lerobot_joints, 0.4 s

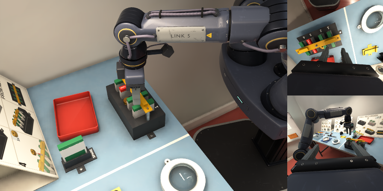R joints 18 -50 -10 139 57 79 91, 222 -141 1185, 55 82 -15, 81 -57 -13, 110. L joints -11 43 9 61 -25 84 14, 572 120 1022, 0 0 -100, 16 99 0, 40. Torso joints 479. Camera 653 658 1603, -13 -67 -73, -97 22 -3
{"right_j1.pos": 18.4, "right_j2.pos": -49.7, "right_j3.pos": -10.0, "right_j4.pos": 139.1, "right_j5.pos": 56.7, "right_j6.pos": 78.7, "right_j7.pos": 91.2, "right_grip.pos": 100, "left_j1.pos": -11.5, "left_j2.pos": 42.9, "left_j3.pos": 9.4, "left_j4.pos": 61.1, "left_j5.pos": -25.4, "left_j6.pos": 83.9, "left_j7.pos": 13.9, "left_grip.pos": 36, "t1.pos": 479.4}

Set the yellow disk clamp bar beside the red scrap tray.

{"right_j1.pos": 18.4, "right_j2.pos": -49.7, "right_j3.pos": -10.0, "right_j4.pos": 139.1, "right_j5.pos": 56.7, "right_j6.pos": 78.7, "right_j7.pos": 91.2, "right_grip.pos": 100, "left_j1.pos": -12.4, "left_j2.pos": 44.7, "left_j3.pos": 12.7, "left_j4.pos": 59.6, "left_j5.pos": -27.4, "left_j6.pos": 85.2, "left_j7.pos": -0.1, "left_grip.pos": 36, "t1.pos": 479.4}
